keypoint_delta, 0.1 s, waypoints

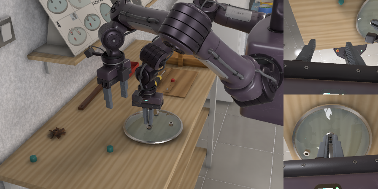R -5 762 1135, 0 100 0, -95 0 31, 8. L -101 556 959, 1 100 0, 56 0 83, 66. Base. Camera 830, -2 49 87, 100 4 0

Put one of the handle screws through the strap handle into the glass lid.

R500511500493500503508500498 L499500500501501500502501499 B500500500
